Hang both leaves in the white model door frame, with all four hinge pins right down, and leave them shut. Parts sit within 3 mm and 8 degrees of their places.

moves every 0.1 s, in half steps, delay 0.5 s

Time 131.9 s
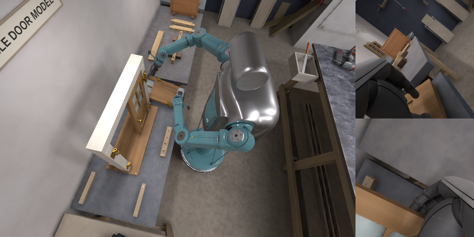C563 R464750464448543427501587550046t515516624i521577625m504578625e555678491 L526762434493591540480538410018t515475624i515429625m506457574e529709324

R493510480479494512500
R492510478481494511500 Lt502527500
R491510479484494508500
R492510481487496506500
R494506484493498504500
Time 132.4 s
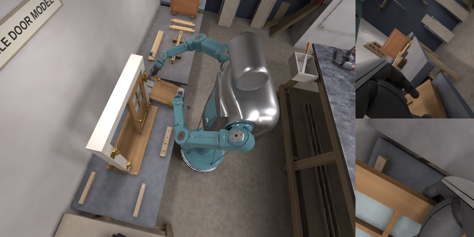C563 R463750458449517415487595528046t515516624i521577625m504578625e556687488 L526761434492591540480538410020t516477624i515429625m506457574e529709324

R497504490 Lt502526500
R496502493498500501500
hold
Lt501525500
Rt500505500i500495500m500495500
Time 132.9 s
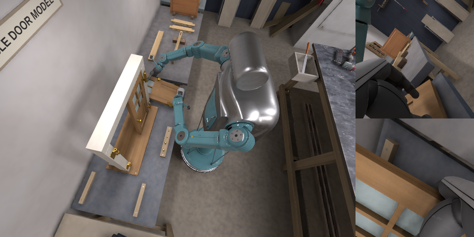C563 R461752453452500412478597512046t515516624i521577625m504578625e554694483 L526761434492591540480538410020t516477624i515429625m506457574e529709324

hold
Ri500495500m500495500 Lt501524501
Rt500504500i500495500m500495500
Rt500504500i500495500m500495500 Lt501523501
Rt500504500i500495500m500495500
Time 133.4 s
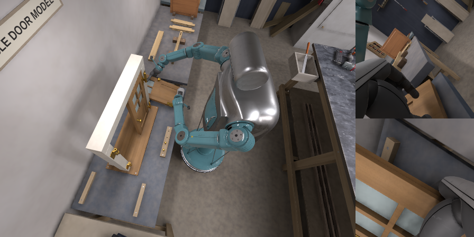C563 R461752453453500412477597512044t515517624i521576625m504577625e554695483 L526762434492591540480538410020t516477624i515429625m506457574e529709324

Rt500504500i500495500m500495500
R498502494t500504500i500495500m500495500 Lt501523501
Rt500505500i500495500m500495500
Rt500505500i500495500m500495500
Rt500505500i500494500m500495500 Lt500523501
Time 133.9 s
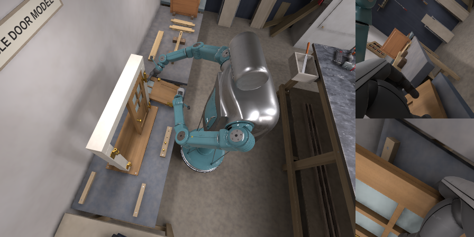C563 R461752453453500412477597512029t515524624i521567625m504568625e554695483 L526762434492591540480538410019t516477624i515429625m506457574e529709324

Rt500505500i500494500m500495500
Rt500505500i500494500m500495500
Rt500505500i500494500m500495500 Lt500522501
Rt500505500i500499500m500494500
Rt500505500i500500499m500499500
